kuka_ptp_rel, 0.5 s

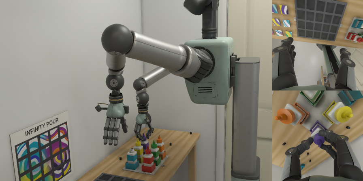R joints 73 42 -99 104 -73 -16 109, 457 -201 940, -1 0 -100, 75 66 0, 32, tips 0 -21 144, 23 12 144, 0 28 147, -23 12 143. L joints 127 55 -133 134 -68 7 -107, 392 275 1125, 0 0 -100, 0 -100 0, 126, tips 0 76 145, 23 -74 147, 0 -74 147, -23 -74 147. Torso joints 907. Base. Camera -159 1394 1575, 37 -91 -20, -93 -37 -4

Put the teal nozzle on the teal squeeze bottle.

R: PTP_REL {A1 6.44, A2 0.94, A3 -3.49, A4 3.61, A5 -0.38, A6 3.86, A7 3.14}
R: GRIP(65.2)
R: SET_thumb({thumb_x 0.0, thumb_y -16.3, thumb_z 1.5})
R: SET_index({index_x 0.0, index_y 22.0, index_z 2.2})
R: SET_middle({middle_x 0.0, middle_y 10.9, middle_z -0.1})
R: SET_ring({ring_x 0.0, ring_y 22.8, ring_z 2.9})
L: PTP_REL {A1 -0.02, A2 0.02, A3 -0.01, A4 0.03, A5 0.01, A6 -0.05, A7 0.01}
